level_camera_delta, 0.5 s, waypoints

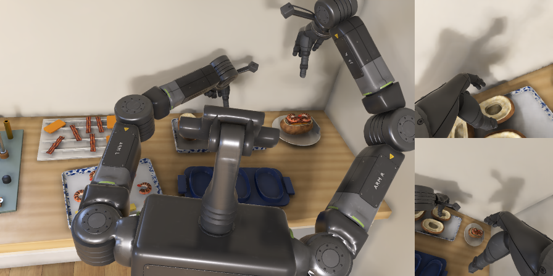R 310 507 973, 0 100 0, 5 0 100, 96, tips 15 -12 123, 21 106 124, 4 106 125, -13 107 122, -28 104 102. L 134 768 1131, 21 98 6, 29 0 -96, 82, tips 15 2 124, 24 -95 125, 6 -96 125, -9 -41 66, -21 -39 59. Base. Camera 1732, 7 63 77, 99 -11 0

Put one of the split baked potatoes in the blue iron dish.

R500500499 L500502500500500500501t500500500i500500500m500500500r500500501l500500500 B500500500
